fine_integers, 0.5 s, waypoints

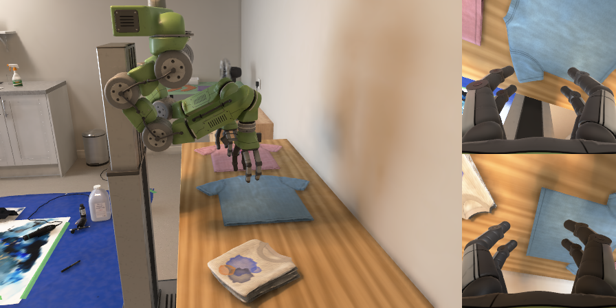R 308 -198 205, 0 0 -100, -26 97 0, 87, tips 18 -55 147, 18 49 147, -18 49 147, -18 -49 147. L 276 94 191, 0 0 -100, 35 -94 0, 87, tips 18 54 147, 18 -48 147, -18 -48 147, -18 48 147. Base. Camera 117 -1347 688, 11 93 -34, 99 -12 -1
30758,-19784,20524,4106,-31116,13,8710,1842,-5450,14703,1842,4860,14702,-1842,4860,14702,-1842,-4859,14702,27571,9429,19070,30878,5655,56,8664,1842,5430,14694,1842,-4834,14686,-1842,-4834,14686,-1842,4835,14685,0,0,0

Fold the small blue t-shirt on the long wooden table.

29054,-18930,18534,7994,-30370,29,5135,1842,-3790,14704,1842,2692,14704,-1842,2692,14704,-1842,-2692,14704,25159,9772,17550,29471,10809,25,5081,1842,3772,14695,1842,-2651,14688,-1842,-2651,14688,-1842,2652,14688,-8,11,0
